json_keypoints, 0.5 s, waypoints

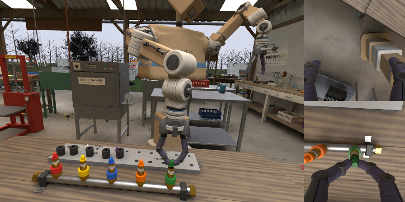R 486 -318 976, 0 0 -100, 51 86 0, 8, tips 0 -12 146, 0 13 147. L 303 360 1260, 0 0 -100, 0 -100 0, 126, tips 0 75 146, 0 -74 147. Base. Camera 848 -580 1275, -87 44 -23, 44 90 4
{"right": {"points": [486.7, -318.0, 1095.8, 479.1, -330.6, 975.8, 493.6, -306.1, 975.7], "thumb": [0.0, -12.3, 146.3], "index": [0.0, 12.7, 147.0]}, "left": {"points": [303.5, 360.7, 1380.4, 303.4, 287.4, 1260.5, 303.3, 433.5, 1260.3], "thumb": [0.0, 74.6, 146.0], "index": [0.0, -74.1, 146.5]}, "base": [0.0, 0.0, 0.000]}

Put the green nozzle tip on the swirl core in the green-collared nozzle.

{"right": {"points": [487.0, -317.8, 1087.5, 481.7, -326.6, 967.5, 491.9, -309.4, 967.4], "thumb": [0.0, -11.3, 145.3], "index": [0.0, 9.7, 146.0]}, "base": [0.0, 0.2, 0.000]}
